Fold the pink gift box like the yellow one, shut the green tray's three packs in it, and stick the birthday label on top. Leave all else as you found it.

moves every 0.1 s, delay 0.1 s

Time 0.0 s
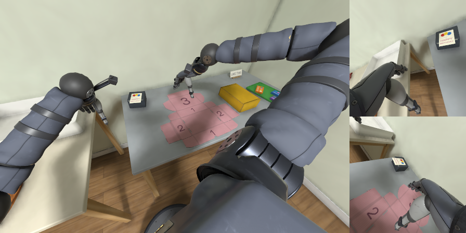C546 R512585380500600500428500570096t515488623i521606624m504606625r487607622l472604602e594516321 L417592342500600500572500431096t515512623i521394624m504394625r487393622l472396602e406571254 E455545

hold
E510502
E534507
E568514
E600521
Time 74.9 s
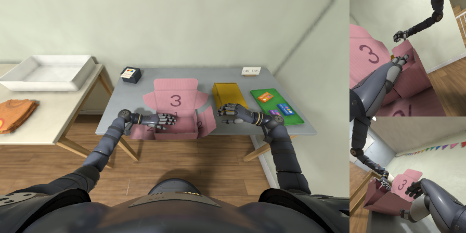C555 R562625336427564525439423520044t515518624i521576625m504576625r487576622l472578609e603619246 L481657335549587492413548488030t558397574i527357597m504346602r483355597l460377585e417623265 E500555

Lt499500500
hold
hold
R509506502500498500500 Lt501501501
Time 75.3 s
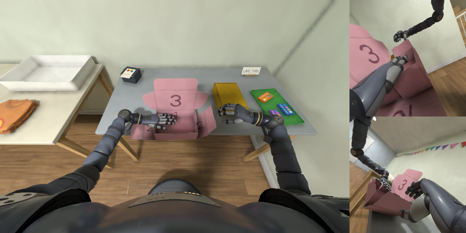C555 R562625335427564525439423520044t515518624i521576625m504576625r487576622l472578609e603619245 L481657335549587492413548488029t555396574i527357597m504346602r483355597l460377585e417623265 E500555

R516515502500497501500
R514529503500496501500
R504540503500494501500 Lt499500500
R485538503500494501500 Lt499500500
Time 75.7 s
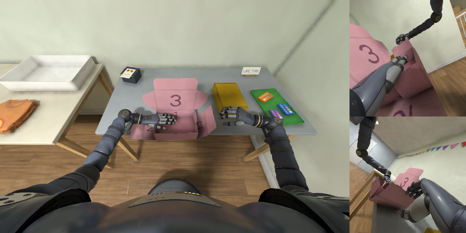C555 R566636336425563520439422516044t515518624i521576625m504576625r487576622l472578609e601619251 L481657335549587492413548488029t555396574i527357597m504346602r483355597l460377585e417623265 E500555

R467529503500494501500
R457518503500494501500
R454509503500493501500 Lt501500500
R458499504500488500500
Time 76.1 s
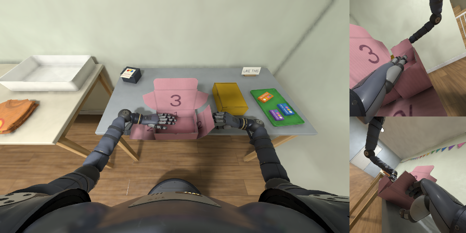C555 R553644336422561514440421511044t515518624i521576625m504576625r487576622l472578609e595622254 L481657335549587492413548488029t553396574i527357597m504346602r483355597l460377585e417623265 E500555

R464491505500484499500e491495529
R469487505500484499500e493493529
R474484504500486499500t500501500i500499500r500498500l500498500
R476484502500489496500t500506499i500501500m500499500r500499500l500499500 Lt501501500
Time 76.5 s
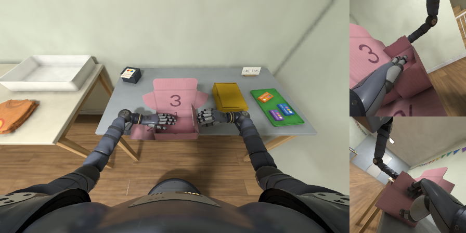C555 R537639337421562496439421496039t515518624i521571624m504572623r487576622l472578609e589621267 L481657335549587492413548488029t554396574i527357597m504346602r483355597l460377585e417623265 E500555

R475490501500492492500t500503500i500503501m500501502r500497500l500498500
R480499501501496487500t500504500i500501501 Lt499500500
R486506501502499483500t500508499i500499501m500502502r500496500l500496500 Lt502501501
R494510500502500481500t501515497i500492499m500499501 Lt502501501
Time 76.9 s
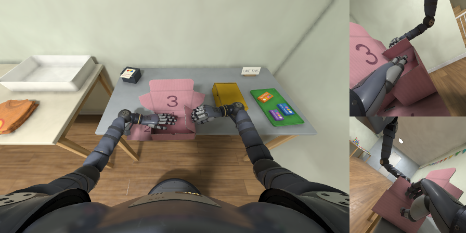C555 R530637337433574492426433490033t516523624i521571625m504571624r487573622l472576609e589619271 L481657335549587491413548488029t554396574i527357597m504346602r483355597l460377585e417623265 E500555

R497511500502500481500t501517496i500490498m500497500 Lt500500501
R497514500502501480500t499495501i500502500m500499501 Lt498499500
R496516500502501480500 Lt496498499
R496520500502500480500t499487503i500503501 Lt497499499
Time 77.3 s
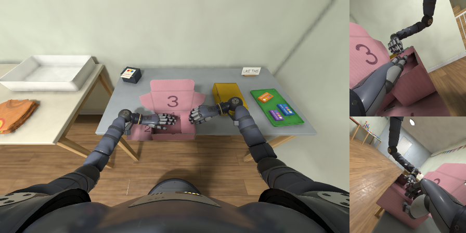C555 R530641338455589495411455488029t515528623i521571625m504572625r487571622l472573609e592617273 L481657335549587491413548488029t554395574i527357597m504346602r483355597l460377585e417623265 E500555

R496523500501500479500
R497522500502500479500m501498500
R498519501502500480500t500501500i500499500m501499500r500499500l500497500
R499518504502500481500t500506499i500497499m500498499l500496500
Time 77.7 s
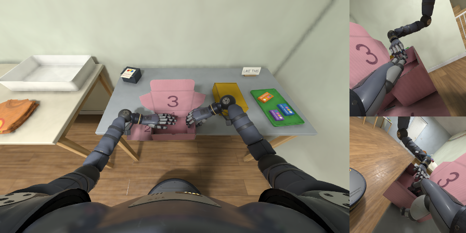C555 R529649337483599497402483487036t515523624i521574626m504573626r487571622l472573609e593615275 L481657335549587491413548488028t551395573i527357597m504346602r483355597l460377585e417623265 E500555

R500516506503499482500t501511498i500494499m500497499r500498500 Lt500500501
R501511506502499489500t502519495i500489498m500494498r500497499
R502505505t502518495i500489498r500497499
R503502504500500499500t501517494i499489497m500495499r501496499
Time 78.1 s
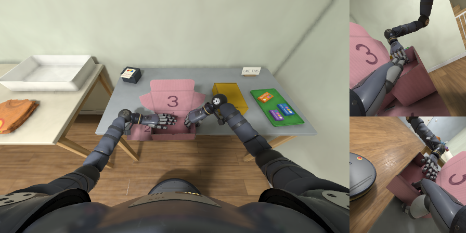C555 R529654339500600500401500485013t517540620i521567625m504568624r487568621l472569609e591614279 L482657335549587492413548488028t551395574i527357597m504346602r483355597l460377585e417623265 E500555

R504501503t500508497i499493498r501498500 Lt499500500
R503500502t501508496i499492497m500498499r500498500
R503500502t501506497m500498499r500498500
R503500502t501510497i500486497m500493499l501495500 Lt499500500
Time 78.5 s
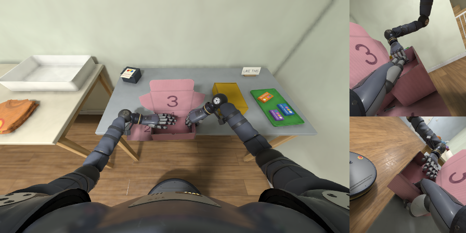C555 R530654339500600500401500485006t516545619i520566624m504566623r488566621l472569609e591614279 L481657335549587492413548488028t550394574i527357597m504346602r483355597l460377585e417623265 E500555

Rr500498500
R503500501r500498500
Rt502512495i500484495m500492498l500497500
Rt502513494i500484495m500491497r500498500l500497500
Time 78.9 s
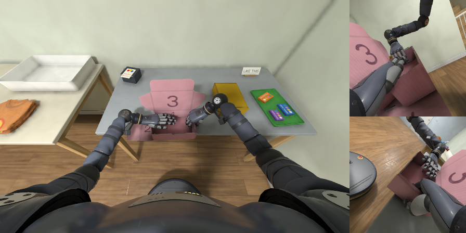C555 R531654340500600500401500485005t516545620i521565625m504564625r488564621l473564609e591614279 L482657335549587491413548488027t549394574i527357597m504346602r483355597l460377585e417623265 E500555

Ri499483495r500498500
Rl500498500 L500507498499500498500
R502501501t502512494i499484495r500498499
R499501501499500503500t501510496i500486496m501493498
R496500501499500506500t501508497i500488496m501494498r500498500 L500505499
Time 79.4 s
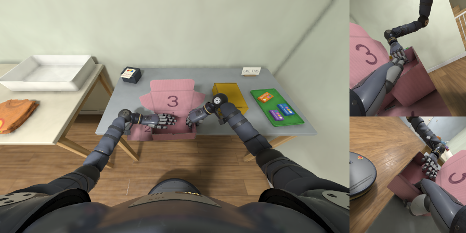C555 R530654340498600500401498485004t516544620i521564625m504563624r488562621l473561609e591614279 L481657335549587491413548489027t549394574i527357597m504346602r483355597l460377585e417623265 E500555

R496500501499500508500t501507498i500490497m501495499r500500501 L500494498
R497500501499500508500t500506498i500493498m500497499 L500482498500499499500
R499500500499500505500t500504498i500494498m500498499r500499500 L501470499501493501500t503501501
Rt500503499i500495498 L502465498502487505500t504501501
